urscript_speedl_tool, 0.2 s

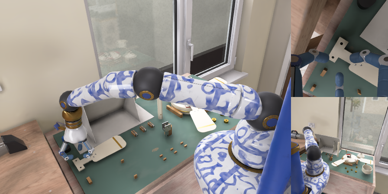R -321 649 643, -9 99 -7, 79 12 60, 46, tips 0 -31 133, 27 15 133, -27 16 133. Base. Camera 733, -4 52 85, 100 8 0

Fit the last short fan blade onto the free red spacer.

speedl(in_tool([0.003, -0.013, 0.048, 0.00, 0.00, 0.00]), a=5)
rq_move(172)
set_thumb([0.000, 0.000, 0.000])
set_index([0.000, 0.000, 0.000])
set_middle([0.000, 0.000, 0.000])
set_base([0.000, 0.000, 0.00])
